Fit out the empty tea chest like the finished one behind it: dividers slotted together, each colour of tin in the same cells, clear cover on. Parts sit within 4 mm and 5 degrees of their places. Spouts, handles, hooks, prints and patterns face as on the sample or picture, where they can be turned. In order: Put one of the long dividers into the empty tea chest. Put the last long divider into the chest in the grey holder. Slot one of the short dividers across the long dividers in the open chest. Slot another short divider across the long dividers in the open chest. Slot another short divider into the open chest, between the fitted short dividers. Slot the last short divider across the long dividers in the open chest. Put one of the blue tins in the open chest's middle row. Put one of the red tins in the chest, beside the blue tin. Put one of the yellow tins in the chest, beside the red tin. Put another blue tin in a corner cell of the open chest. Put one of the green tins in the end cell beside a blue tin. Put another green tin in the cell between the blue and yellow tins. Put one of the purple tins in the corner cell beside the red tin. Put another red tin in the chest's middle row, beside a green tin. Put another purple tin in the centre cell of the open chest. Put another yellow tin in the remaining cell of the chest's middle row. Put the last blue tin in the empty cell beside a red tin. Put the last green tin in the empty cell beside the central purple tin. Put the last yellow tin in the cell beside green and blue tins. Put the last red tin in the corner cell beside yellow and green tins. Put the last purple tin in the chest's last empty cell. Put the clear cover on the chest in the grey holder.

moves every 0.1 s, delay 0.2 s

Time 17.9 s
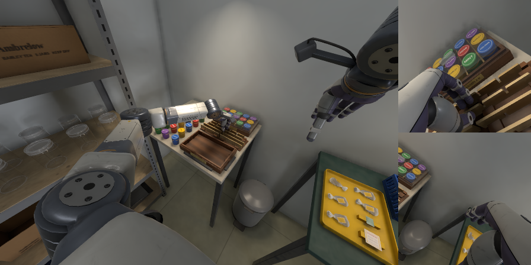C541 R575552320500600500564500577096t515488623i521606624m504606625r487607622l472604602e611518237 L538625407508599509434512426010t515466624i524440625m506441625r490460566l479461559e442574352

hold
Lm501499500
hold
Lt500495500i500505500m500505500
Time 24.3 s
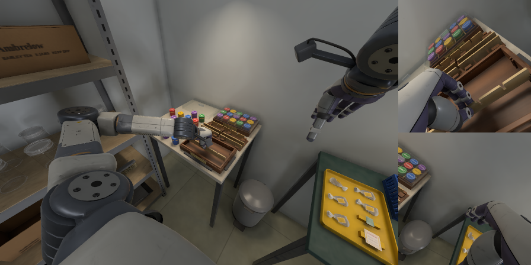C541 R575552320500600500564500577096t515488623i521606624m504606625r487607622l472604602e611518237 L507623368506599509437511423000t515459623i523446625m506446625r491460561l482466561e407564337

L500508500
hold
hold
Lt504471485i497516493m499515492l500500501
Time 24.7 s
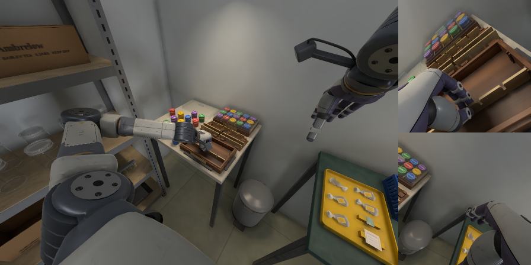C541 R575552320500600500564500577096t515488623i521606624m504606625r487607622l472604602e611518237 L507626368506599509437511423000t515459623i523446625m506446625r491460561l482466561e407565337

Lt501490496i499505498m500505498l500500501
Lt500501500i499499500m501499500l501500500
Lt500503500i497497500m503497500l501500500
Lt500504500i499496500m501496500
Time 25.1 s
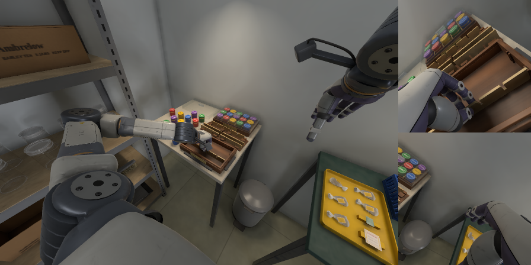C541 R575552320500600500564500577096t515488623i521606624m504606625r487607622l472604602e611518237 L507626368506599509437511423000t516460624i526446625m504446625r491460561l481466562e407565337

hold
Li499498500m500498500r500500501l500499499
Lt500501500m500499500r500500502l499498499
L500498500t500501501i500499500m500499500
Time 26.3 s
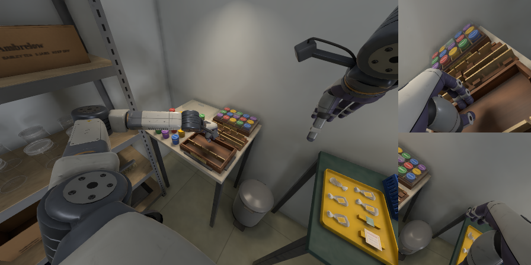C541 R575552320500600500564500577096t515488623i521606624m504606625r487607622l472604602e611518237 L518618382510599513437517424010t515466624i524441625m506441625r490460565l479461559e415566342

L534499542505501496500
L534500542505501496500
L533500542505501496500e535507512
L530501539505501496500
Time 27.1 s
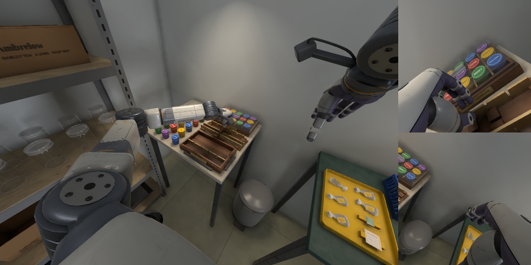C541 R575552320500600500564500577096t515488623i521606624m504606625r487607622l472604602e611518237 L541619410519596522436529429010t515466624i524441625m506441625r490460566l479461559e438573351

hold
hold
hold
L501507500
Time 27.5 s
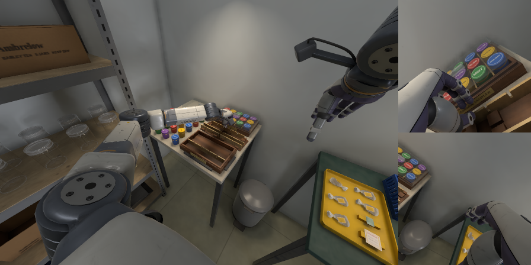C541 R575552320500600500564500577096t515488623i521606624m504606625r487607622l472604602e611518238 L542621412520595523437531429010t515466624i524441625m506441625r490460566l479461559e441575351

L502513500
L501516500
L500514500
L500508500
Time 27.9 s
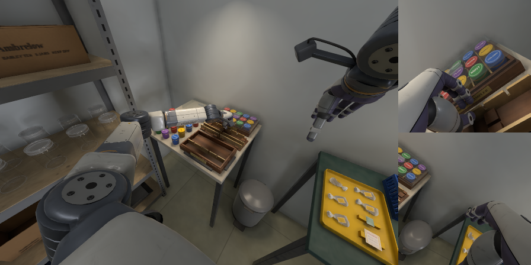C541 R575552320500600500564500577096t515488623i521606624m504606625r487607622l472604602e611518237 L542625412520595523437530429010t515466624i524441625m506441625r490460566l479461559e441576351

hold
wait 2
Lt500495500i500505500m500505500
hold
Lt500495500i500505500m500505500
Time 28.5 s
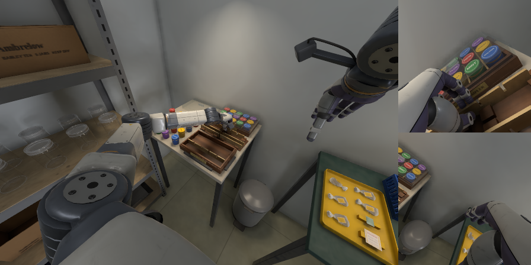C541 R575552320500600500564500577096t515488623i521606624m504606625r487607622l472604602e611518237 L543627412520595523437531429010t515466624i524441625m506441625r490460566l479461559e442577351

Lt500495500i500505500m500505500
Lt501486494i498507497m499507496r500500499l500500499
L500501500t503471485i496514493m499513492r500500497l500500497
Lt506460475i495519489m498518487
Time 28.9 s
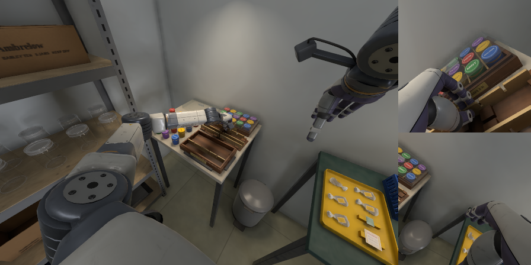C541 R575552320500600500564500577096t515488623i521606624m504606625r487607622l472604602e611518237 L543626412520595523437531429001t515462625i524446626m507446626r490460566l479461559e442577351

Lt506462477m498517489r500500497l501499497
Lt506462478i496519490m497518489r500500497l501499498
Lt506463478l503503502
Ll502503502
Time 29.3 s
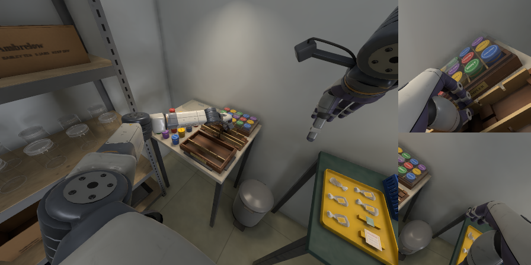C541 R575552320500600500564500577096t515488623i521606624m504606625r487607622l472604602e611518237 L542627412520595523437531429000t515459623i523447625m506447624r490460563l479460556e442577351

Ll502503503
Ll502502503
Ll502502503
Li495520490l502502503
hold
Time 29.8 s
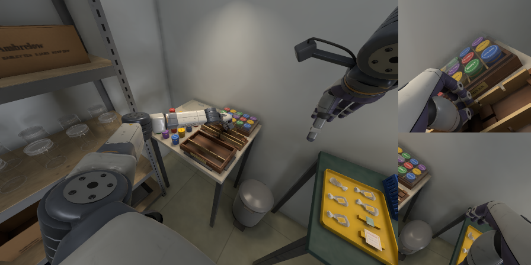C541 R575552320500600500564500577096t515488623i521606624m504606625r487607622l472604602e611518237 L542627412520595523437531429000t515459623i524447625m505447624r490460561l481465560e442577351

hold
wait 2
L500488500
L499476499
L495467493500499500500
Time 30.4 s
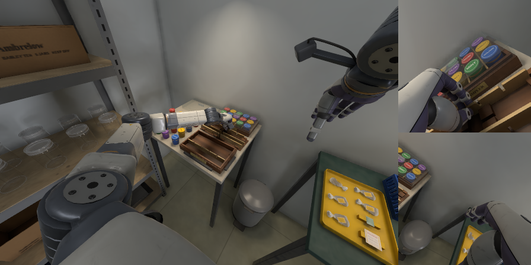C541 R575552320500600500564500577096t515488623i521606624m504606625r487607622l472604602e611518237 L543627412520595523437531429000t514459623i522447625m505447624r490460561l481466561e441577351

L488469485499499501500
L478480472497499502500e472485495
L469492461496499503500e464486491
L464500454496498503500
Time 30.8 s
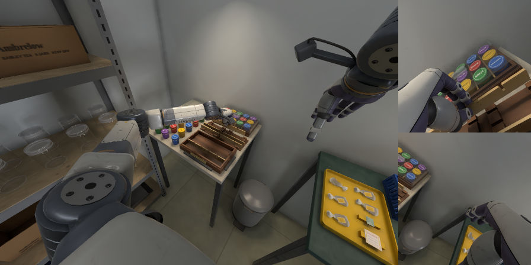C541 R575552320500600500564500577096t515488623i521606624m504606625r487607622l472604602e611518237 L539615408519595523437530428000t514459623i522447625m505447624r490460561l481466561e435572350

L462501453496498503500
L464501454496498503500
L466502456496499504500
L472504464496499503500
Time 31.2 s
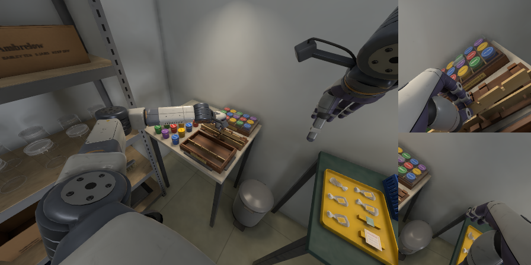C541 R575552320500600500564500577096t515488623i521606624m504606625r487607622l472604602e612518237 L525614391515597518438524425000t514459623i522447625m505447624r490460561l481466561e420568345

L480506474497499502500
L490505487
L496503495499500501500
hold
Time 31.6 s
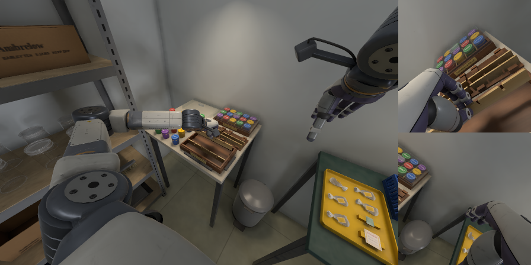C541 R575552320500600500564500577096t515488623i521606624m504606625r487607622l472604602e612518238 L515616378512598515439519423000t514459623i522447625m505447624r490460561l481466561e412565340

L500501500
hold
L500502500500500501500
L501503500502500504500
L501504500502500505500
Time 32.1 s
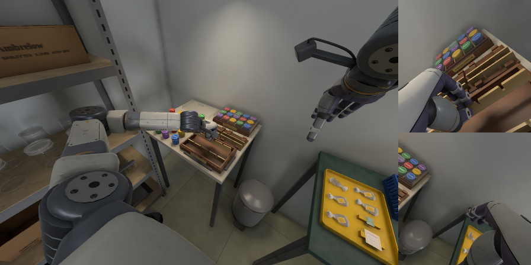C541 R575552320500600500564500577096t515488623i521606624m504606625r487607622l472604602e611518237 L515616377511598515438518423000t514459623i522447625m505447624r490460561l481466561e412565340

hold
hold
hold
L500502500501501500500
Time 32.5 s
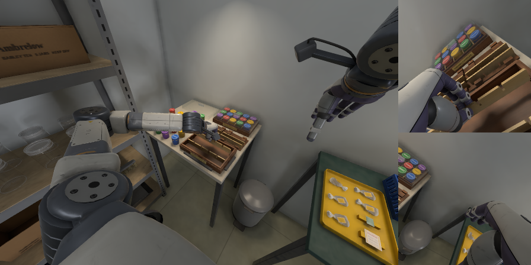C541 R575552320500600500564500577096t515488623i521606624m504606625r487607622l472604602e611518237 L515617377507598516438517424000t514459623i522447625m505447624r490460561l481466561e413566341

L501505500
L502506500
L502504499
L501503499
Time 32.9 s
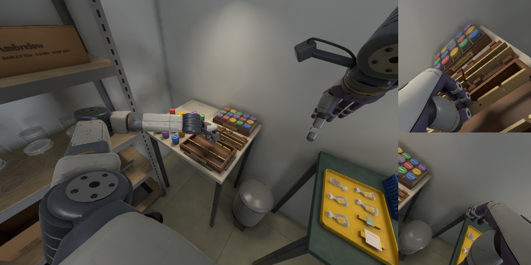C541 R575552320500600500564500577096t515488623i521606624m504606625r487607622l472604602e611518237 L515619377507598517437517424000t514459623i522447625m505447624r490460561l481466561e413567341

L500504500499500499500
L500505501499500498500
L499505501498500497500
L499504501
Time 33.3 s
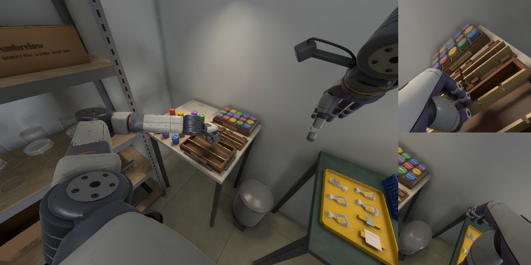C541 R575552320500600500564500577096t515488623i521606624m504606625r487607622l472604602e611518237 L515620377508598516437518424000t514459623i522447625m505447624r490460561l481466561e413567341

hold
hold
hold
L500506500
L500512500
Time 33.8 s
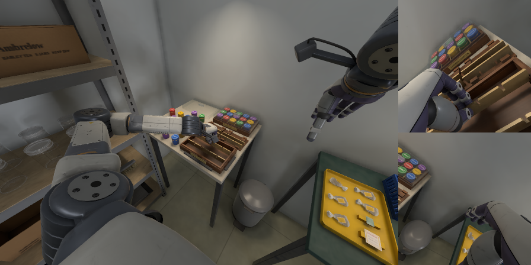C541 R575552320500600500564500577096t515488623i521606624m504606625r487607622l472604602e611518237 L515621377510598515437518424000t514459623i522447625m505447624r490460561l481466561e413567341

L500515500
L500512500
L500508500
hold
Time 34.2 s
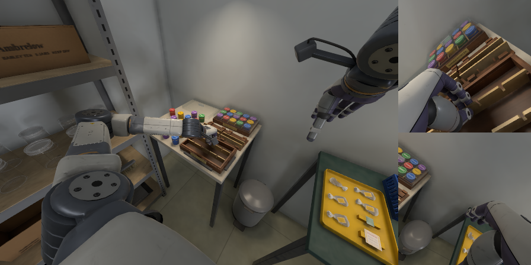C541 R575552320500600500564500577096t515488623i521606624m504606625r487607622l472604602e611518237 L515626377510598515437518424000t514459623i522447625m505447624r490460561l481466561e413569341

hold
hold
Lt505471485i498515493m500514492l500500501
Lt501490496i499505498m500505498
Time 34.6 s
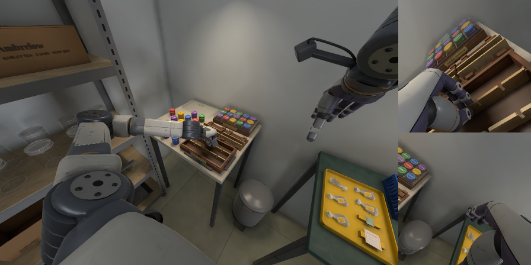C541 R575552320500600500564500577096t515488623i521606624m504606625r487607622l472604602e611518238 L515627377510598515437518424000t514459623i522447625m505447624r490460561l481466561e413569341

Lt500501500i500499500m501499500l501500500
Lt500503500i500497500m502497500l501500500
Lt500503500i500496500m501496500
hold
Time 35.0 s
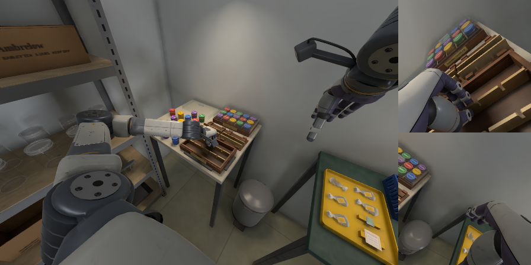C541 R575552320500600500564500577096t515488623i521606624m504606625r487607622l472604602e611518238 L515627377510598515437518424002t514462624i522445625m505445625r490460561l481466562e413569341

L500498500
L500486500t501502500r500500502l500497499
L504475501t501502501i501499500m501499500r500499503l500498499e503490503
L519475508499500501500r500499503l499497498e517497511
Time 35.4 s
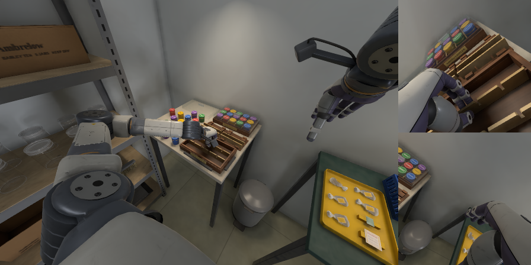C541 R575552320500600500564500577096t515488623i521606624m504606625r487607622l472604602e611518237 L515625377510598515437518424007t514464623i522442625m505442625r490460561l480466561e413568341

L535483515497501502500i501499500m501499500r500500502l499498499e535504519
L548492520495502503500r500500502l499498499
L551497521495502504500
L551499520495502503500l500499500
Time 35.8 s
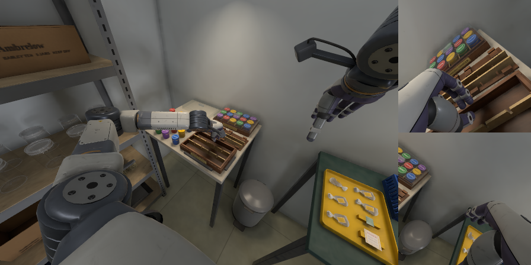C541 R575552320500600500564500577096t515488623i521606624m504606625r487607622l472604602e612518238 L527618382508599511436514424010t515466624i523441625m506441625r490460564l479463560e424569347

L548500519496501502500r500500501l500499500
L537505515497501502500
L524510510498501501500
L511509505
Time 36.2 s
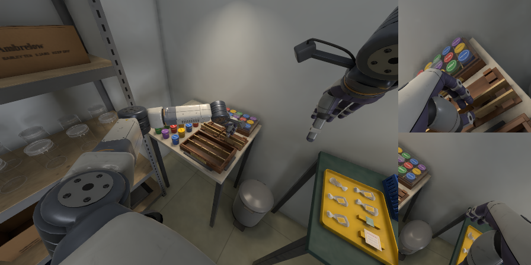C541 R575552320500600500564500577096t515488623i521606624m504606625r487607622l472604602e611518238 L545619389504600505434506425010t515466624i523441625m506441625r490459566l478461560e444572352

L503504502500500500500
hold
hold
L500500500
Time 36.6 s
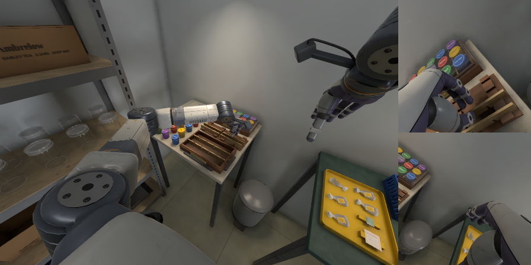C541 R575552320500600500564500577096t515488623i521606624m504606625r487607622l472604602e612518237 L548621390503600504434505425010t515466624i523441625m506441625r490459566l478461560e448573353

L501504501
L501509502500499500500
L501514502500498500500
L501515501e503503500
L501512500
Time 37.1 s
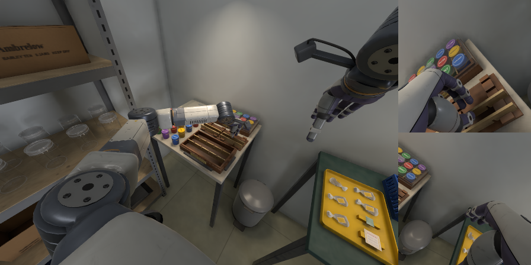C541 R575552320500600500564500577096t515488623i521606624m504606625r487607622l472604602e611518237 L548623391503600504434505425010t515466624i523441625m506441625r490459566l478461560e449575353

hold
hold
hold
Lt500495500i500504500m500504500
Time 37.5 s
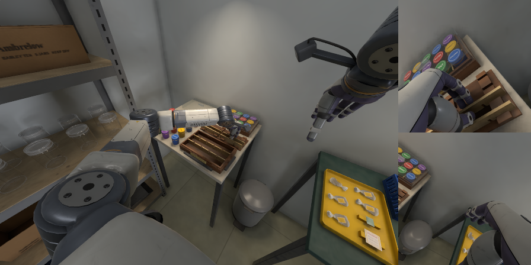C541 R575552320500600500564500577096t515488623i521606624m504606625r487607622l472604602e611518237 L548627391503600504435505424010t515466624i523441625m506441625r490459566l478461560e449575353

hold
Lt500495500i500504500m500505500
Lt500495500i500505500m500505500
Lt500500499i500505500m499500500
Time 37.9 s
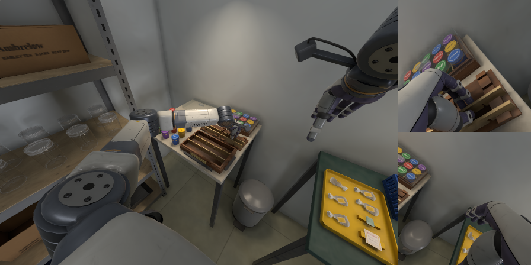C541 R575552320500600500564500577096t515488623i521606624m504606625r487607622l472604602e611518237 L548627391503600504435505424003t515462625i524444625m507444625r490459566l478461560e449575353

Lt501492497i499503499m499503498
Lt503475489i497509495m499510494r500500498l501499498
Lt505461479i496516491m499517490r500500497
Lt506459476i496520489m499519488l501499497
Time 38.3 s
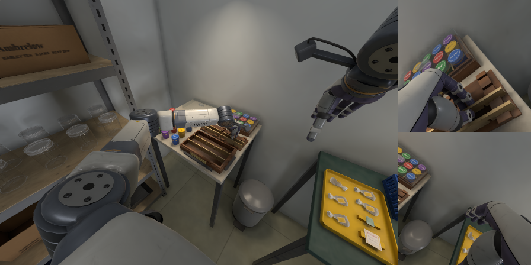C541 R575552320500600500564500577096t515488623i521606624m504606625r487607622l472604602e611518237 L548627391503600504435505424000t515461624i524446626m506446625r490459566l478461559e449575353

Lt506461477m498520488r500500497
Li495520490r500500497l501500498
Ll500500498
Lr500500497l500500498
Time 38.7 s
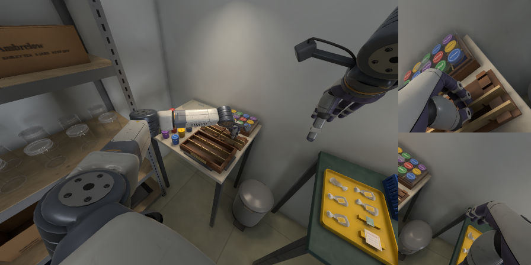C541 R575552320500600500564500577096t515488623i521606624m504606625r487607622l472604602e611518237 L548627391503600504435505424000t515458624i522446625m506446625r490459562l479460556e449575353

hold
Ll502502503
hold
Ll502502503
Ll502502503
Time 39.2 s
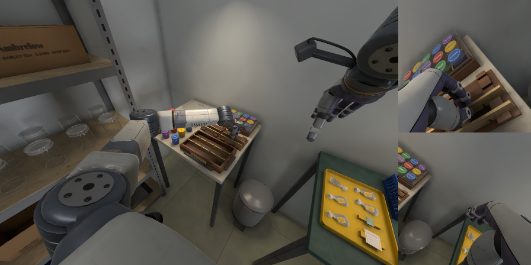C541 R575552320500600500564500577096t515488623i521606624m504606625r487607622l472604602e611518237 L548627391503600504435505424000t515458624i523446625m507446625r490459559l480461556e449575353

Ll502502503
Ll502502503
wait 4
L500489500
L500477499500501500500
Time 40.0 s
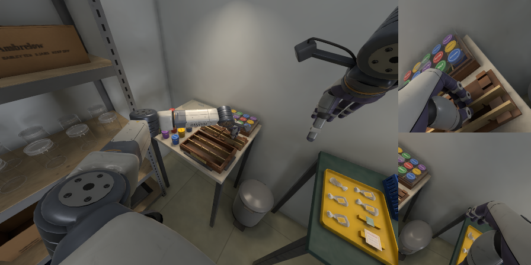C541 R575552320500600500564500577096t515488623i521606624m504606625r487607622l472604602e611518237 L548627391503600504435505424000t515458624i523446625m507446625r490459559l481465560e449575353

L498468497500504500500
L496470494500508500500
L493479492500513500500
L491492489499518500500
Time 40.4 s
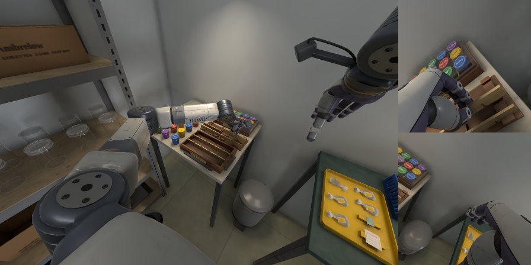C541 R575552320500600500564500577096t515488623i521606624m504606625r487607622l472604602e611518237 L547616390504600504431505428000t515458624i523446625m507446625r490459559l481465560e447571353

L489499487499520501500
L489500486500520500500
L489500486500521500500
L489500487500521500500
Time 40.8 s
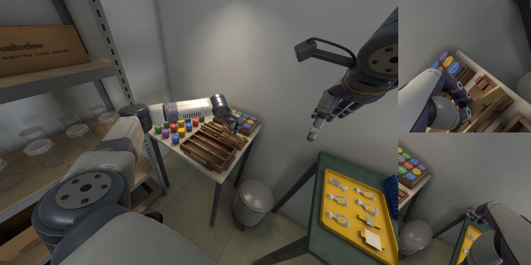C541 R575552320500600500564500577096t515488623i521606624m504606625r487607622l472604602e611518237 L544614385504600503415505447000t515458624i523446625m507446625r490459559l481465560e440570352

L489501486499521501500e487496497
L489501487500520500500e488497497
L490500487500520500500e489497497
L489500487500521500500
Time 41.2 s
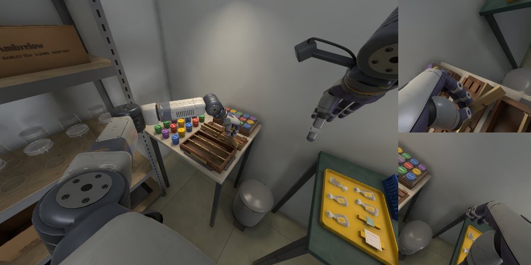C541 R575552320500600500564500577096t515488623i521606624m504606625r487607622l472604602e611518237 L539614379504600502404504473000t515458624i523446625m507446625r490459559l481465560e435569351

L490500486499521501500
L489501487499521501500
L490500487500520500500
L489500487500520500500
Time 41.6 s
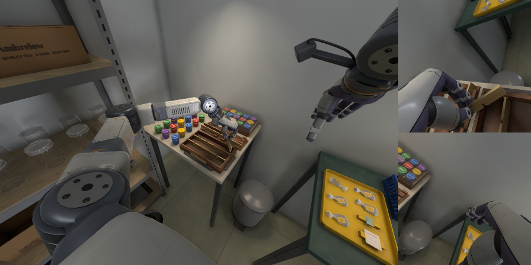C541 R575552320500600500564500577096t515488623i521606624m504606625r487607622l472604602e611518237 L535615374504600500400504501000t515458624i523446625m507446625r490459559l481465560e432569350

L489500486500521500500
L490500486500521501500
L490501487500521501500
L490501487499520501500
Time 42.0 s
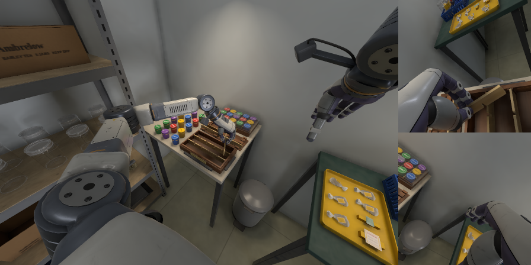C541 R575552320500600500564500577096t515488623i521606624m504606625r487607622l472604602e612518237 L531615369504600500404503529000t515458624i523446625m507446625r490459559l481465560e431570349

L490500487499520500500
L490500487500519500500
L492503489500516500500
L494505492500512501500
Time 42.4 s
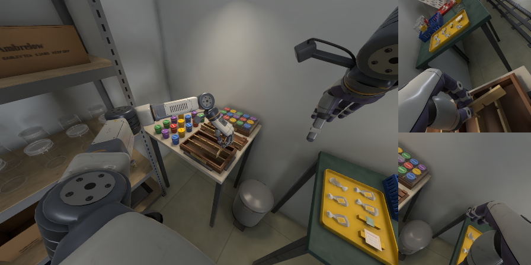C541 R575552320500600500564500577096t515488623i521606624m504606625r487607622l472604602e611518237 L527615363503600499416503553000t515458624i523446625m507446625r490459559l481465560e432571349

L497505496
hold
hold
hold
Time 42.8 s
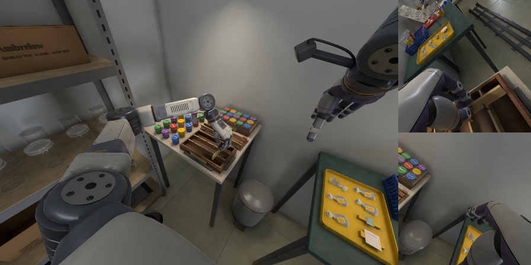C541 R575552320500600500564500577096t515488623i521606624m504606625r487607622l472604602e611518237 L525616361502600499422503562000t515458624i523446625m507446625r490459559l481465560e432572349

L499504501498500497500
L498507503496500495500e495502498
L497506503497500495500
hold
hold
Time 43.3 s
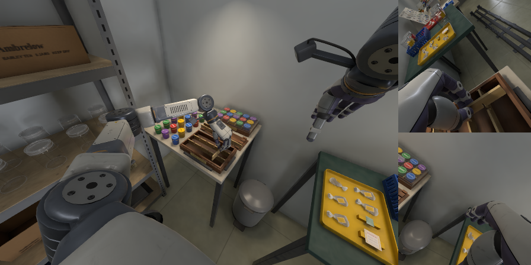C541 R575552320500600500564500577096t515488623i521606624m504606625r487607622l472604602e611518237 L525618362506600495422508562000t515458624i523446625m507446625r490459559l481465560e431572349

hold
hold
L500506500
L500510500
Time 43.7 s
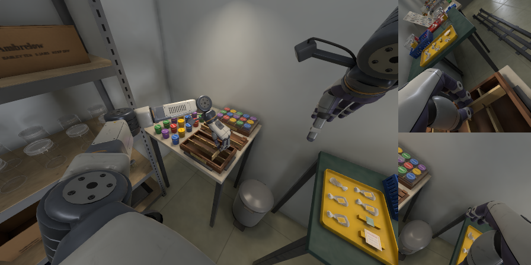C541 R575552320500600500564500577096t515488623i521606624m504606625r487607622l472604602e611518238 L525618362508600495422509562000t515458624i523446625m507446625r490459559l481465560e431572349

L501513499500500501500
L501511500
L500512500
L500510500
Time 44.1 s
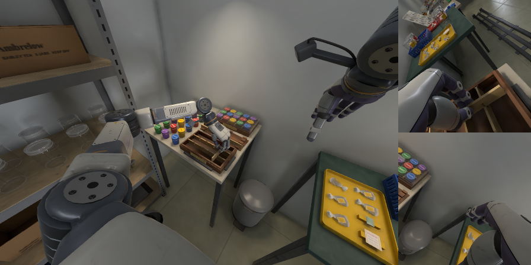C541 R575552320500600500564500577096t515488623i521606624m504606625r487607622l472604602e612518238 L525621362507600495422509562000t515458624i523446625m507446625r490459559l481465560e431573349

L500507500
L500504500
hold
hold
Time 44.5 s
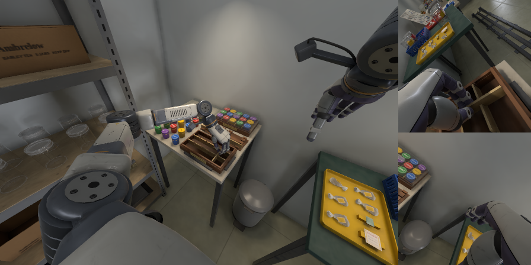C541 R575552320500600500564500577096t515488623i521606624m504606625r487607622l472604602e612518238 L525624362507600495422508562000t515458624i523446625m507446625r490459559l481465560e432574349

L500506500
L500509500
L500510500
L500510500
